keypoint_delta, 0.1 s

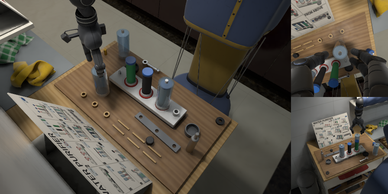R -156 576 550, 0 100 -1, -40 1 92, 64, tips 0 -44 176, 15 42 178, -15 42 178. Camera 760, 3 82 58, 100 -4 0

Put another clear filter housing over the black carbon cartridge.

R503514500501500498498498507t500500500i500500500m500501500
